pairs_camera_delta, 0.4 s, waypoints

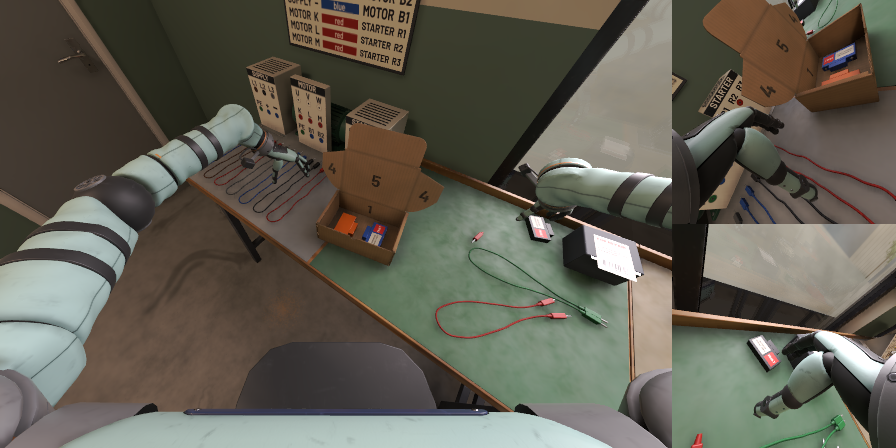R 535 -20 598, 1 45 89, 100 -8 4, 74, tips 12 -4 104, 18 83 106, 3 83 105. L -135 -141 674, 0 59 80, -94 27 -20, 81, tips 13 10 103, 17 -89 104, 3 -89 105. Base. Head 0 50. Camera 1435, 0 -59 -80

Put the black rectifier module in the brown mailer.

R: position x=+83 y=-9 z=+34 rotation rx=+1.3 ry=+9.6 rz=+14.7 grip=+2 thumb thumb_x=+0 thumb_y=-2 thumb_z=+0 index index_x=+0 index_y=+0 index_z=+0 middle middle_x=+0 middle_y=+1 middle_z=+0 | L: position x=+0 y=+0 z=+0 thumb thumb_x=+0 thumb_y=+0 thumb_z=+0 index index_x=+0 index_y=-1 index_z=+0 middle middle_x=+0 middle_y=+0 middle_z=+0 | base forward=+0 left=+0 turn_left=+0.0
